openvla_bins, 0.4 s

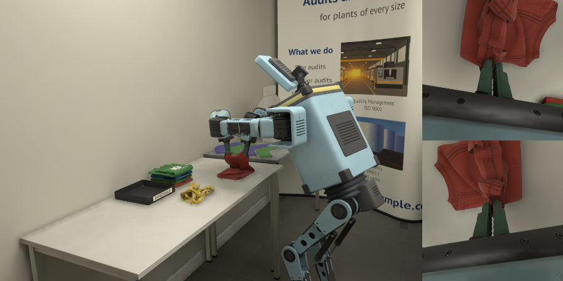R 199 76 2114, -14 95 29, 49 -19 85, 5. L 101 70 2171, 14 98 13, -50 19 -84, 4. Base. Camera 616, -4 -98 -19

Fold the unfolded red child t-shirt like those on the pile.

127 130 126 131 128 126 14 127 130 126 131 128 126 14 128 128 128
